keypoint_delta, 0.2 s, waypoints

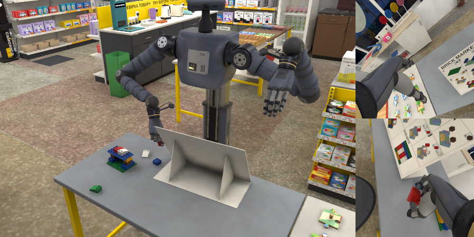R -111 841 1370, -1 100 4, 25 4 -97, 26, tips 17 19 107, 17 76 108, 6 45 63, -10 42 56, -22 42 51. L 336 464 999, 0 100 0, 57 0 82, 96, tips 15 12 123, 21 -106 124, 4 -106 125, -13 -107 122, -28 -104 102. Base. Camera 907, -1 45 89, 100 2 0

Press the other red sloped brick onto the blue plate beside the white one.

R469486479488501471505498513t501513497i502486495m500500500r500500500l501499501 L500500500 B500500500
